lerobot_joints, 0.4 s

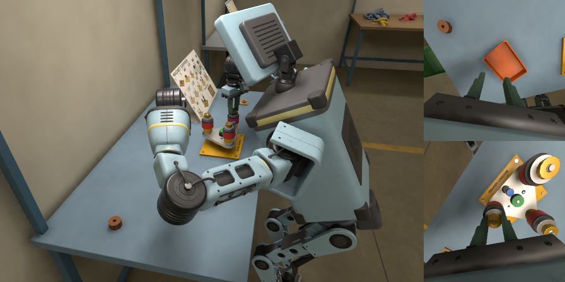R joints 130 46 -80 129 107 -99 -71, 370 -172 163, 0 -1 -100, 40 92 0, 28. L joints 134 64 -78 122 -71 108 -138, 401 299 204, 1 0 -100, -33 -94 -1, 40. Torso joints 372. Base. Camera -20 932 774, 34 -76 -56, -91 -41 -1
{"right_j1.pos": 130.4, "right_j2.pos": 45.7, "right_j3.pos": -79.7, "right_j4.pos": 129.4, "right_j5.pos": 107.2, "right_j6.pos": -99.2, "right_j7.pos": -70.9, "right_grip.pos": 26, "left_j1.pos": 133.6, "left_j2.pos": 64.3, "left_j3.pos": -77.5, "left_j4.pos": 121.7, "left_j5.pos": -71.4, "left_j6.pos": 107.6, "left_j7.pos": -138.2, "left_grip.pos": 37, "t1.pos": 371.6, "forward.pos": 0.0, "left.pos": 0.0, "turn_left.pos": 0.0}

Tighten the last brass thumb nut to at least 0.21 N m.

{"right_j1.pos": 135.2, "right_j2.pos": 46.2, "right_j3.pos": -84.9, "right_j4.pos": 129.6, "right_j5.pos": 108.5, "right_j6.pos": -95.5, "right_j7.pos": -22.7, "right_grip.pos": 16, "left_j1.pos": 133.8, "left_j2.pos": 64.3, "left_j3.pos": -77.4, "left_j4.pos": 121.6, "left_j5.pos": -71.2, "left_j6.pos": 107.8, "left_j7.pos": -138.2, "left_grip.pos": 37, "t1.pos": 370.1, "forward.pos": 0.1, "left.pos": -0.2, "turn_left.pos": 0.0}
